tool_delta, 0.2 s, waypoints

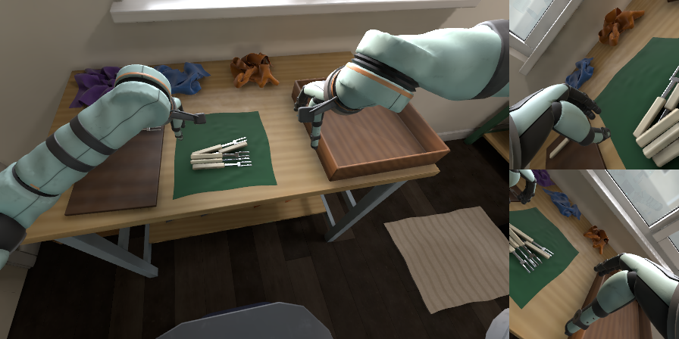R 116 318 313, 0 100 0, -18 0 98, 81, tips 13 -10 103, 18 89 104, 3 90 105. L -159 413 373, 0 100 0, 16 0 -99, 26, tips 13 -20 105, 18 -58 106, 3 -59 105. Base. Camera 488, 4 84 54, 100 -5 0

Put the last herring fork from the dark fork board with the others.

R500500500500500500500 L455477496500500500502t500500500i499499500m500500500 B500500500
